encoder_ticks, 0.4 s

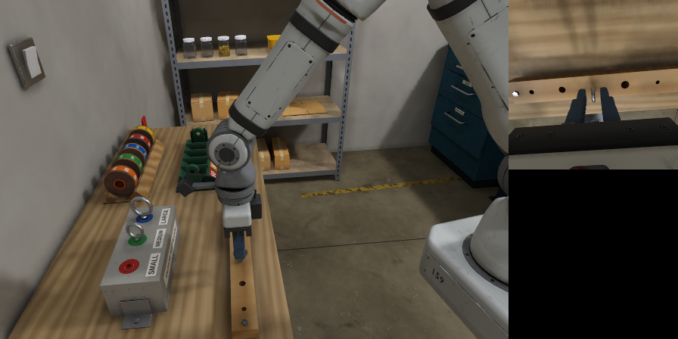R joints 23 31 113 0 36 -13, 508 -190 66, 1 0 -100, -17 -99 0, 21. Torso joints 532. Base. Camera 588 312 535, -20 -84 -50, -97 25 -4
2310,2400,3336,2051,2454,1897,21,532,0,0,2048

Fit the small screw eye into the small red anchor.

2311,2399,3337,2051,2453,1895,0,532,0,0,2048
